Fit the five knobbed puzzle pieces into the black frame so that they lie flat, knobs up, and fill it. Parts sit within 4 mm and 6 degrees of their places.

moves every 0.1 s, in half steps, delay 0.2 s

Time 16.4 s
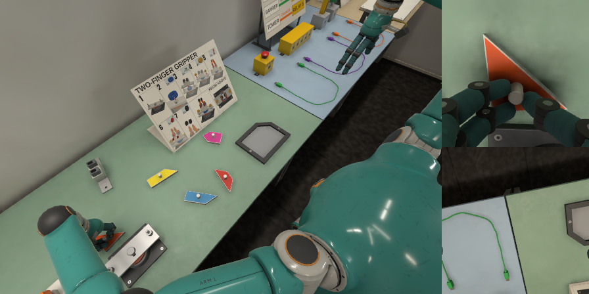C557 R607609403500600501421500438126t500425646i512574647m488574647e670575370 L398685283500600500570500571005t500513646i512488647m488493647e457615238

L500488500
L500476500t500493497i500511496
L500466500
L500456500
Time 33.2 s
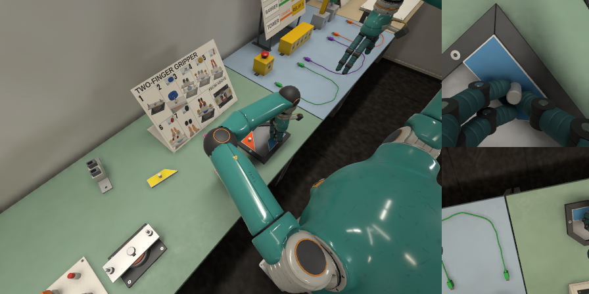C557 R607609403500600501421500438126t500425646i512574647m488574647e670575370 L553684380501600503508503400002t500510646i512488648m488495645e495621331

L500504500t500497498i500506497
Lt500499499i500502499
Lt500501500i500499500m500499500
Lt500502500i500498500m500497500
Lt500503500i500497500m500496500
Lt500504500i500496500m500495500
Lt500507500i500495500m500493501
Lt500507500i500498499m500494501
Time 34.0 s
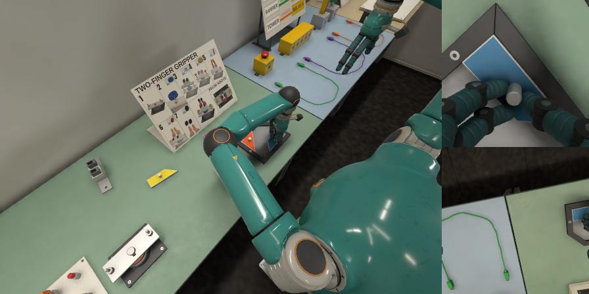C557 R607609403500600501421500438126t500425646i512574647m488574647e670575370 L553685380502600503508503400007t500513646i512485648m488492645e495622331

Lt500506500i500500499m500495501
Lt500504500i500502499
L500498500t500506500i500497500m500494501
L500488500500498500500t500506500i500497500
L496472500500494500500t500503500
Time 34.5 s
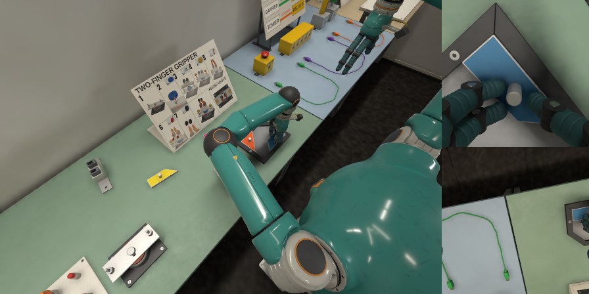C557 R607609403500600501421500438126t500425646i512574647m488574647e670575370 L553685380502600503508503400018t500519645i512483647m488485646e495622331

L480456502500482500500t500499500
L462446503500468500500m500499500
L437454505500454500500t500498500
L417472505498442499500
